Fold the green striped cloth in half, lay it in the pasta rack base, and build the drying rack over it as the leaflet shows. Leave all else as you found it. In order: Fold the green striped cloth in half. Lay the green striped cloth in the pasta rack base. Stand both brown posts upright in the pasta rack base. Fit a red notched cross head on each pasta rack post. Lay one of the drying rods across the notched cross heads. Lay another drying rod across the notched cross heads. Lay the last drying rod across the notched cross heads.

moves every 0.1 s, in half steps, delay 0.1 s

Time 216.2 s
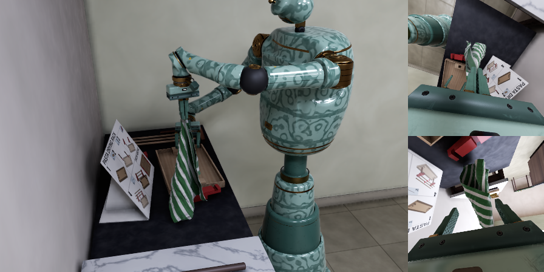C525 R476696649499542409600499499083e534656740 L477642598501600499405501469002e536596559

R504498498498498500500 L498540500
L502544498
L502540498500500502500
L500530500
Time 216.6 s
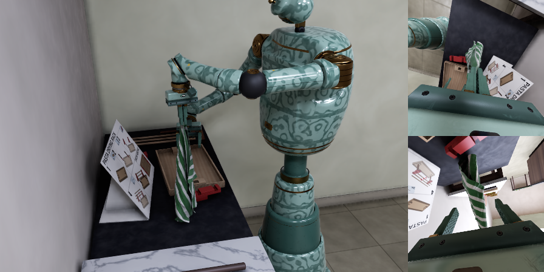C525 R477696648500540408600500500083e534656740 L476649598501600499404501471002e536600559

L500518502
L502508502
L502502500
hold
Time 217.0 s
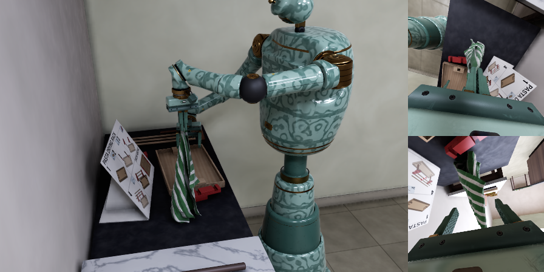C525 R477696648500540409600500500083e534656740 L476654598500600499404500471002e537603559

hold
hold
hold
hold
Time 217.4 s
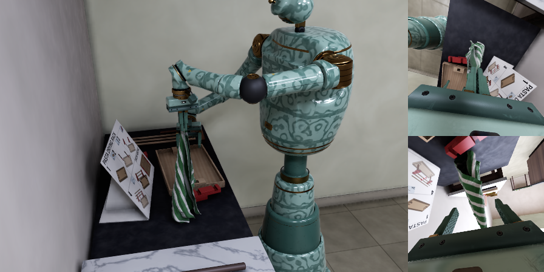C525 R477696648500540409600500500083e534656740 L476654598500600499404500471002e537603559

hold
hold
hold
hold
